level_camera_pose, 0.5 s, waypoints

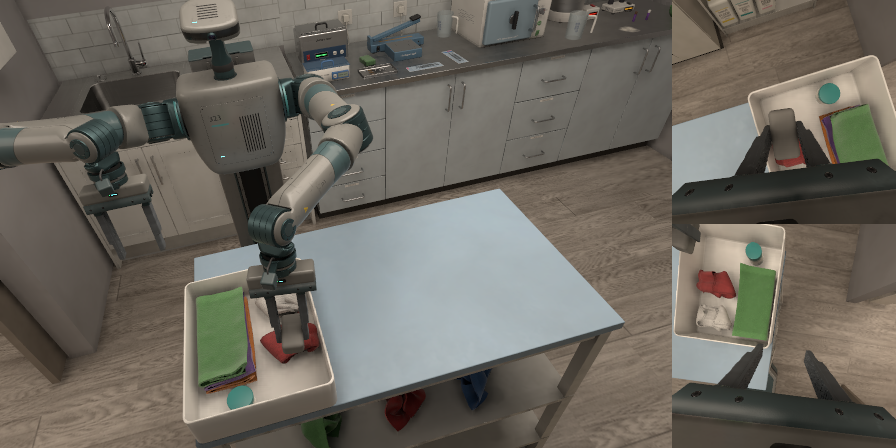R -490 648 694, 4 99 -14, -97 0 -26, 76. L -148 761 526, 2 97 -23, -99 0 -10, 45. Base. Camera 1761, -5 66 75, 100 7 0
R378662423504599486403500474076 L463690381502597477401500490045 B500500500

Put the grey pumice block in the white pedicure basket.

R376661425504599486403500474076 L461703372507597476403500474042
